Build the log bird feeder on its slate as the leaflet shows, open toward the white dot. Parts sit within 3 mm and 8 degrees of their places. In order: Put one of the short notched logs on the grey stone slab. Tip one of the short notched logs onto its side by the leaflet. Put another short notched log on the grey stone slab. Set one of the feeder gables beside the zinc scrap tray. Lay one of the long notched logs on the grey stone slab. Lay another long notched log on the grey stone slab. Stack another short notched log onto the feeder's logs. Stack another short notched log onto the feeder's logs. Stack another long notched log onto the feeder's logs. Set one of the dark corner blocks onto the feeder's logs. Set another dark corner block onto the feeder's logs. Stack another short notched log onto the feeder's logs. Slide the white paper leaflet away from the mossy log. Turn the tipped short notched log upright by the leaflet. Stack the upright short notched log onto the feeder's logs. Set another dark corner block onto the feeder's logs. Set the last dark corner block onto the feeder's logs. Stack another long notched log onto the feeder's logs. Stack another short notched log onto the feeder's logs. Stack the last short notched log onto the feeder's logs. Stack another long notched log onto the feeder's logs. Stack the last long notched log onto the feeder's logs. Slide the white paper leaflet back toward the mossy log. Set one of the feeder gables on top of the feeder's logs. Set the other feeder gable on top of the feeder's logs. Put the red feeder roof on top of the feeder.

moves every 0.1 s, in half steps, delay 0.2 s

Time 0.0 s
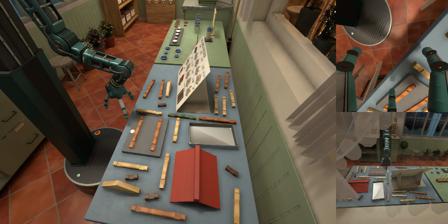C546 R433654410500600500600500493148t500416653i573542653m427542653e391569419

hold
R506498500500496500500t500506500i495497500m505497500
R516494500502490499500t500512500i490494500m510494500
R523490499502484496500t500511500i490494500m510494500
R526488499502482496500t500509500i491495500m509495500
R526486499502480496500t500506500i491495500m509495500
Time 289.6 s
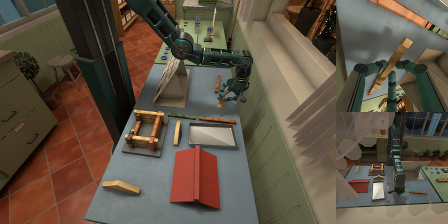C546 R564647415458584534423447536021t500478653i516509651m486508651e509579414

R390482426512550514500i500497499m501497499
R388482427505552509500i500497499m501497499
R386480431497554505500i500497499m501497499
R386480434491552505500i500496499m500497499
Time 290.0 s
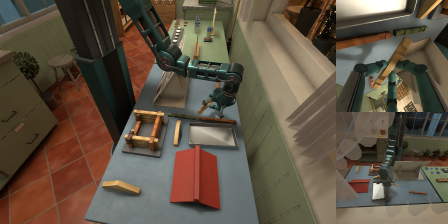C546 R541642399466575557445435553021t500478653i516509652m486508652e491588407

R385480435483550504500i500496499m500497499
R383480437477550504500i500496499m500497499
R383482439471548506500i500497499m500497499
R384484441467544507500i500497500m501497500
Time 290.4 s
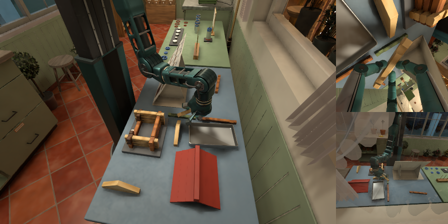C546 R518638385487580559470440574021t500478653i516509651m486508651e472594411

R384488441464540507500i500497500m501497500
R384494441461536507500i500497500m501497500
R386502440460532508500i500496499m500497499
R390508441462526508500i500496499m500497499
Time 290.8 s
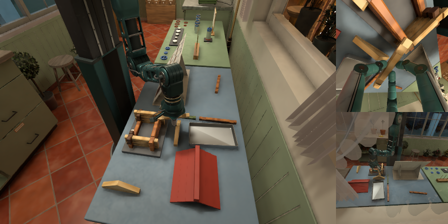C546 R494635372501591540498460591021t500478653i516509652m486508652e461596421

R399516446468518506500i500496499m500497499
R416522453475512505500i500497499m500497499
R442524465485508504500i500497499m501497499
R465520477i500497499m501497499
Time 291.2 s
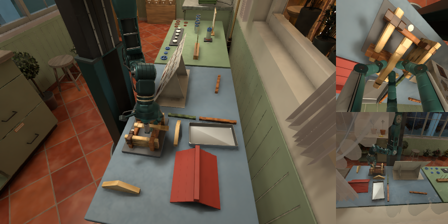C546 R473637360503598517515482597021t500478653i516509651m486508652e458596429

R483510486i500497500m500497500
Ri500497500m500497500
Ri500497499m501497499
R498502501498500501500i500496499m501497499
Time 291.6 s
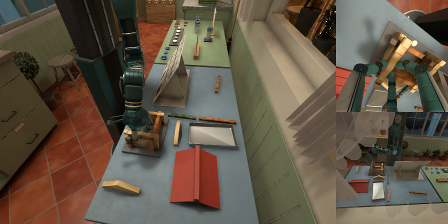C546 R466640356503599513518486597021t500478653i516509651m485508652e458596429

Ri500497499m501497499
R500500500i500497500m500497499
Ri500497500m500497499
Ri500497499m500497499
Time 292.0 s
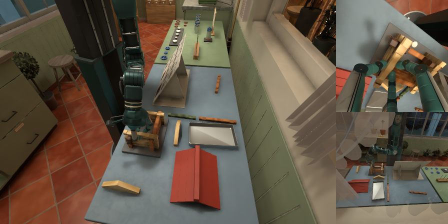C546 R466641356502599513518487598021t500478653i516509651m486508652e458596429

Ri500496499m500497499
Ri500496499m501497499
Ri500497500m501497500
R498502501499500498500i500497500m501497500
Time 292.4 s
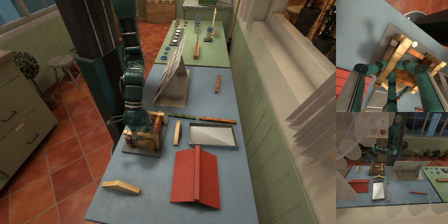C546 R466640356502599513518487598021t500478653i516509651m486508651e458596429

R500506503i500497500m501497500
R500508503499498498500i500496499m500497499
R498508501i500496499m500497499
R498508501i500496499m500497499
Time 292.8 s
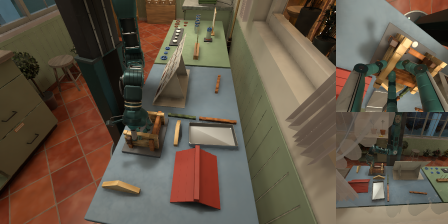C546 R466641356503599512518488598021t500478653i516509652m486508652e458596430

Ri500497499m501497499
R499502498i500497499m501497499
R497502500i500497499m500497499
R500502497i500497500m500497499
